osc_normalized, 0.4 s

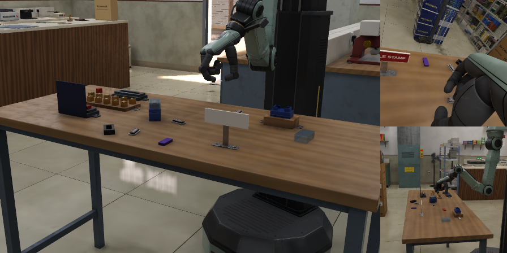R 506 176 138, 7 15 -99, 95 -30 3, 17, tips 22 30 129, 23 81 130, 8 53 89, -13 48 80. Base. Camera 1446 1113 403, -63 -72 -29, -75 66 1

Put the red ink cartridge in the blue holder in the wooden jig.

[-0.059, -0.026, -0.095, -0.109, 0.007, 0.452, 0.69, 0.001, 0.010, 0.005, -0.005, 0.014, 0.012, 0.000, -0.006, 0.006, 0.000, 0.000, 0.006, 0.000, 0.000, 0.000]
